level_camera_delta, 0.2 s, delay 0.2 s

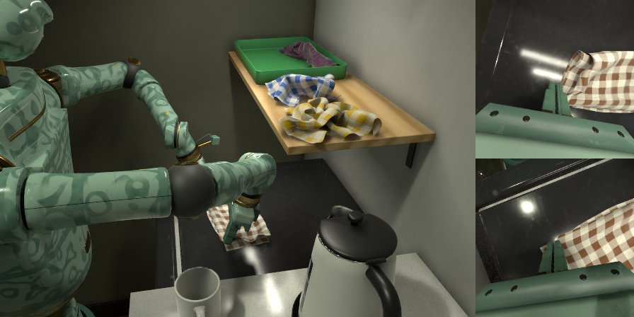R -33 661 780, -33 94 -2, -7 -1 100, 2. L -88 661 1003, 41 91 9, 22 -1 -98, 2. Base. Camera 679, -1 48 87, 100 1 0

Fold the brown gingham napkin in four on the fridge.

R500501497500500500510 L500501501501500500510 B500500500
